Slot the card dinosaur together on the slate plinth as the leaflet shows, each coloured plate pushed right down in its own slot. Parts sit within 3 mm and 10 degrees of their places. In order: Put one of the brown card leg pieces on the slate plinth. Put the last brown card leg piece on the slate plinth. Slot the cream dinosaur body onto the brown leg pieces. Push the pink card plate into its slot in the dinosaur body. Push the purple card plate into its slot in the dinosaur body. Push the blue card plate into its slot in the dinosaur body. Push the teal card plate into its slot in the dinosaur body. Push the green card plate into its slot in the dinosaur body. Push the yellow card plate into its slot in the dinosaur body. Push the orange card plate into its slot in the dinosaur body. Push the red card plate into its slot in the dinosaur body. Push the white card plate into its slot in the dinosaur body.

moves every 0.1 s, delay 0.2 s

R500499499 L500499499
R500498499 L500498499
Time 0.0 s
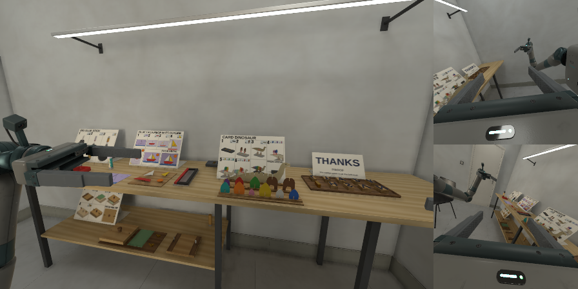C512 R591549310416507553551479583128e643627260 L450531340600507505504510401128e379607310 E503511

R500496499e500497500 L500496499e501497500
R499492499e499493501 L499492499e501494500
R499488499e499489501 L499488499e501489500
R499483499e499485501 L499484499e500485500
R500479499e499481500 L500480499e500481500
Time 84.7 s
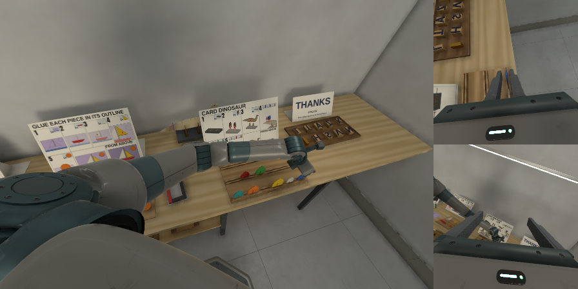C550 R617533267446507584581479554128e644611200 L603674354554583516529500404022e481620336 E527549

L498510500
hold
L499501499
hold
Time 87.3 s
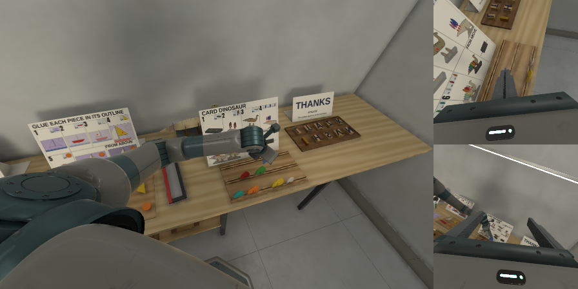C550 R617533267446507584581479554128e644612200 L553654363542583537567500425002e445622341 E527549

L423490512500480500500
L423490512500480500500
L423490513500480501500
L423490514500480501500
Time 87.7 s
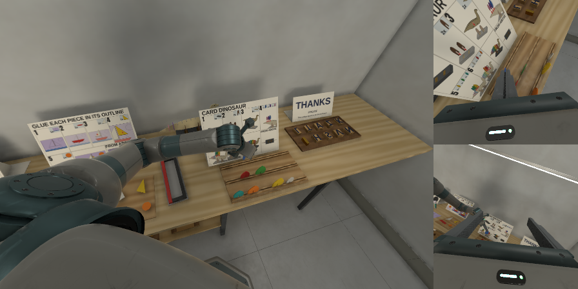C550 R618533267446507584581479554128e644611200 L529651367534582546581500441002e427621340 E527549

L423490516500479501500
L424490519500478500500e451481490
L426491523500477500500e455479491
L429491527500476500500e459477493
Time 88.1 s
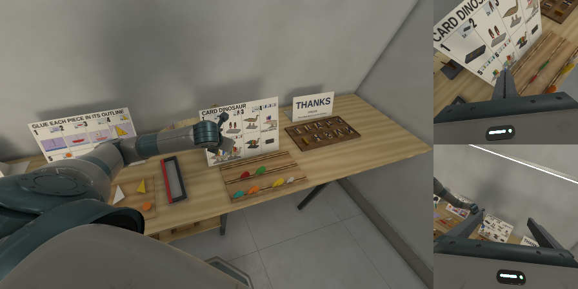C550 R618533267446507584581479554128e645611200 L505648372522583552592500461002e411618336 E527549

L432492532500479501500e461476493
L435493537500482501500
L438494543500484500500
L442495548500485500500
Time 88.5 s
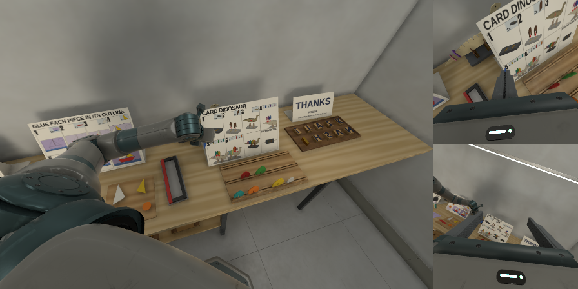C550 R618533267446507584581479554128e645612200 L483645380509583555599500484002e396610333 E527549

L447496553500484500500
L451497557500484500500
L455498560501484500500
L458499560501483500500
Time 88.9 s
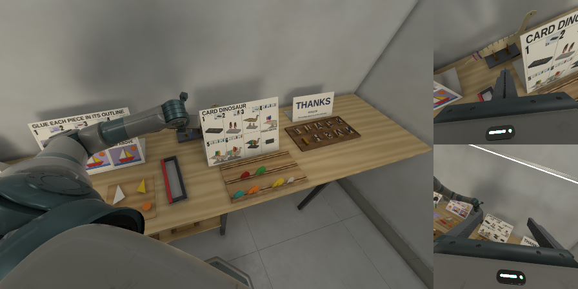C550 R618533267446507584581479554128e645612200 L464644396499583555600500502002e386602331 E527549

L460500558501482500500
L463502554501481500500
L468507547501486500500
L475512538
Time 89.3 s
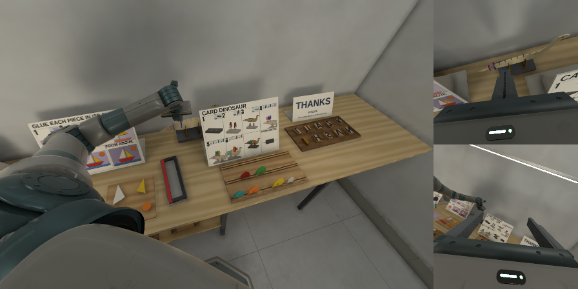C550 R618533267446507584581479554128e645611200 L451644415489583554598499521002e386600333 E527549

L484514524
L492513512501499501500
L498509503
L500505500
